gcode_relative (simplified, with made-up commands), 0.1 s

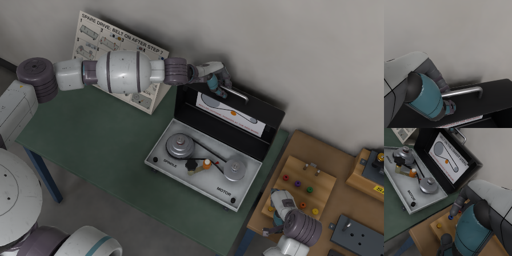R 522 -542 1033, 0 0 -100, 87 50 0, 26, tips 24 26 133, 25 91 135, 9 54 93. L 843 -188 1095, 4 -57 -82, -100 0 -4, 1, tips 21 -43 153, 24 -74 155, 9 -54 93. Base. Camera -101 -486 2537, 45 20 -87, 48 -88 5

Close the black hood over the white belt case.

T1 G91 G1 X0.0 Y0.0 Z0.0 A0.0 B0.0 C0.0 S25.8
T2 G91 G1 X-14.6 Y-0.6 Z2.6 A-0.1 B-1.7 C0.0 S0.0
